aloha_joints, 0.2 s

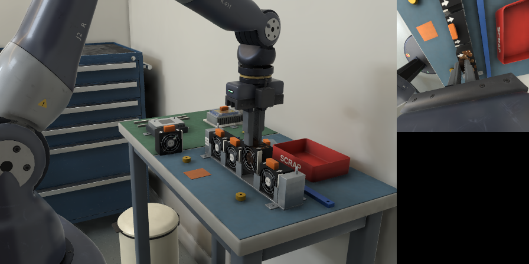R joints 6 37 79 0 64 -78, 541 -55 101, -1 -1 -100, 95 -31 0, 11. Torso joints 478. Base. Camera -90 -528 382, 67 67 -32, 71 -71 0
[0.112, 0.646, 1.381, -0.007, 1.119, -1.360, 0.10, 0.478, 0.000, 0.000, 0.000]

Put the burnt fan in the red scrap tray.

[0.111, 0.610, 1.351, -0.007, 1.183, -1.360, 0.00, 0.478, 0.000, 0.000, 0.000]
